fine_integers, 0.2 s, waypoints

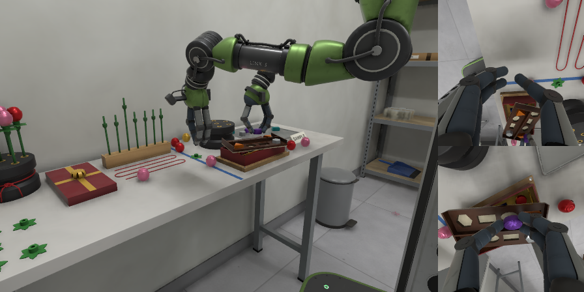R 436 -40 95, -3 -4 -100, -61 -79 4, 24, tips 0 -20 145, 12 21 146, -12 20 147. L 492 236 122, -4 2 -100, 88 -48 -4, 11, tips 0 15 145, 12 -13 146, -12 -14 147. Base. Camera 63 819 334, 50 -81 -31, -85 -52 -1
43621,-4040,9515,29365,-9934,-201,2380,0,-2041,14507,1152,2056,14646,-1151,2042,14685,49209,23556,12175,-26739,-15821,353,1131,0,1473,14528,1152,-1330,14612,-1151,-1405,14689,0,0,0

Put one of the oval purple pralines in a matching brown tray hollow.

43602,-3499,8856,29354,-10149,-192,981,0,-1577,14401,1151,1604,14538,-1152,1605,14582,49196,23563,12168,-26737,-15820,352,1144,0,1406,14509,1151,-1290,14567,-1151,-1393,14693,4,58,-3
